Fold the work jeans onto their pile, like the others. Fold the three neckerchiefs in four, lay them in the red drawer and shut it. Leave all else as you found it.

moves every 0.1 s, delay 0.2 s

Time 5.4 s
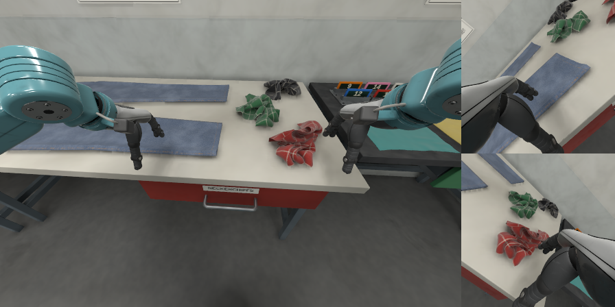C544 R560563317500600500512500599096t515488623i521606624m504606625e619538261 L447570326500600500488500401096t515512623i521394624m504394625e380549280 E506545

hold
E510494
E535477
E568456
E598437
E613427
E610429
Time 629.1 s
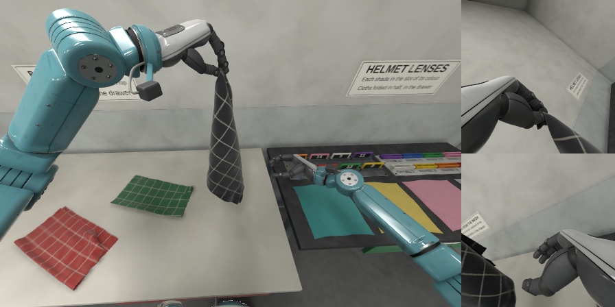C542 R540609350406534501501500600044t515517624i522576625m504576625e607593256 L494525346555568549446573459000t514457624i521449625m505449625e402557297 E500542

L499500500500515500500
L499500499499515500500
L499500499499514499500
L499500500499514499500
L499500500499515500500
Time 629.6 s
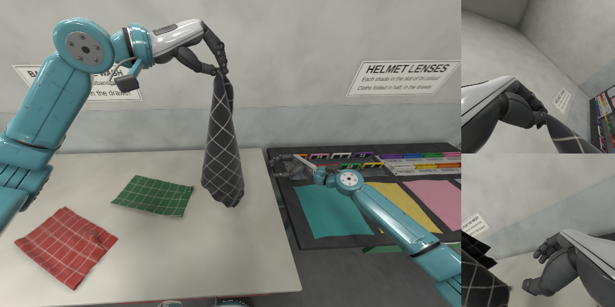C542 R540609350406534501501500600044t515517624i522576625m504576625e607593256 L494525345566568532438574473000t514457624i521449625m506449625e401557296 E500542

L500500499500515500500
L500500499500514500500
L500500499500513499500
L500499500500512499500
L500500500499510500500
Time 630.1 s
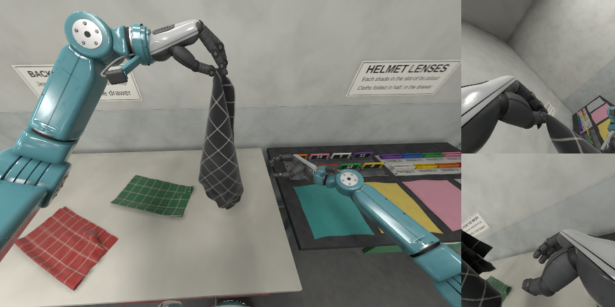C542 R540609350406534501501500600044t515517624i522576625m504576625e607593256 L494525344573567513434574489000t514457624i521449625m506449626e406559298 E500542

L500500500499507500500
L500500499500504500500
hold
hold
hold
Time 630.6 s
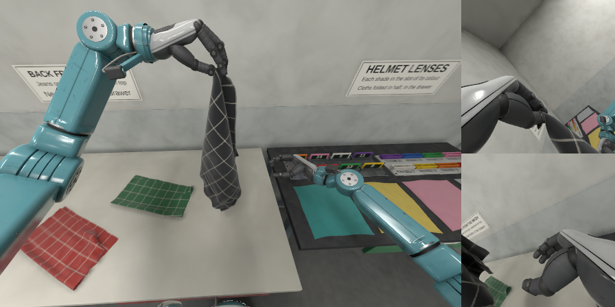C542 R540609350406534501501500600044t515517624i522576625m504576625e607593256 L494525344574567503433575498000t514457624i521449625m506449626e412558301 E500542

hold
hold
L500501501
hold
hold
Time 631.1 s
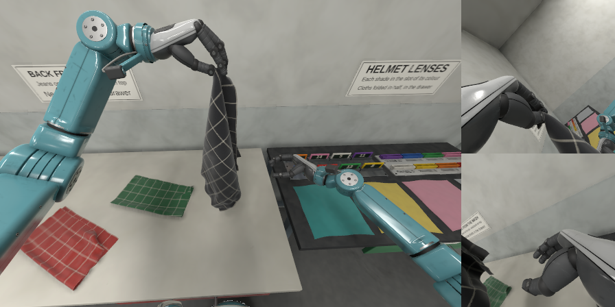C542 R540609350406534501501500600044t515517624i522576625m504576625e607593256 L494525344574567503433574498000t514457624i521449625m506449626e412558301 E500542

hold
hold
hold
hold
hold
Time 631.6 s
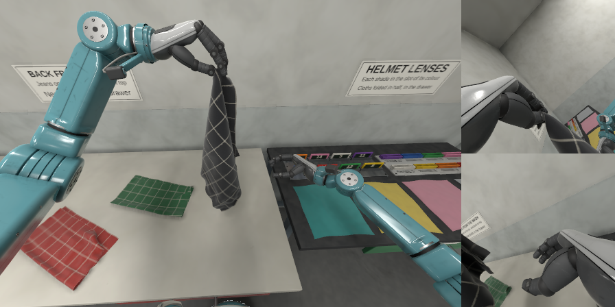C542 R540609350406534501501500600044t515517624i522576625m504576625e607593256 L494525344574567503433574498000t514457624i521449625m506449626e412558301 E500542

hold
hold
hold
hold
hold
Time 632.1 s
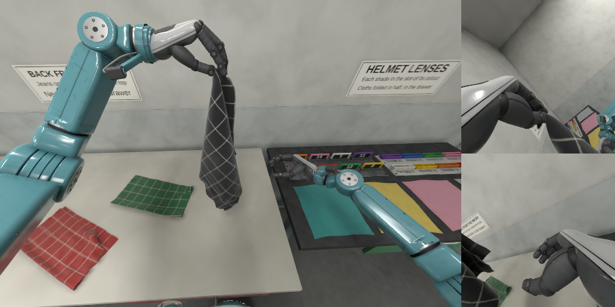C542 R540609350406534501501500600044t515517624i522576625m504576625e607593256 L494525344574567503433574498000t514457624i521449625m506449626e412558301 E500542

hold
hold
hold
hold
hold
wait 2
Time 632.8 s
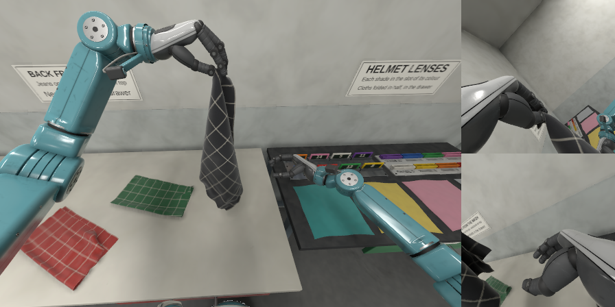C542 R540609350406534501501500600044t515517624i522576625m504576625e607593256 L494525344574567503433574498000t514457624i521449625m506449626e412558301 E500542

hold
hold
hold
hold
hold
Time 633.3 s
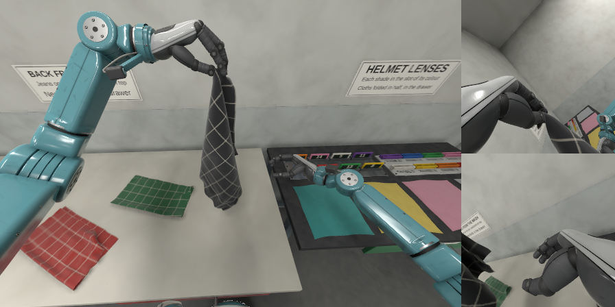C542 R540609350406534501501500600044t515517624i522576625m504576625e607593256 L494525344574567503433574498000t514457624i521449625m506449626e412558301 E500542

hold
hold
hold
hold
hold
